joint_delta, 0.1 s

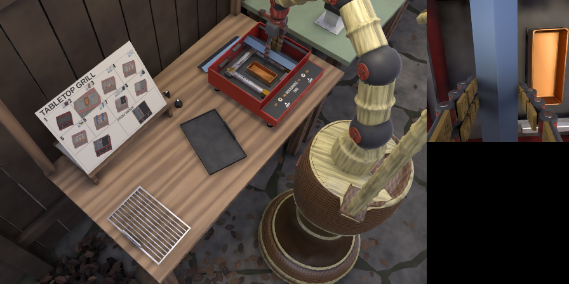R joints 40 22 32 81 0 44 153, 502 -395 931, 0 0 -100, 24 97 0, 55. Torso joints 247. Base. Camera 184 794 2218, 23 -44 -87, -89 -45 0

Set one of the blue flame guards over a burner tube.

R500504502499500495500490 B500500500
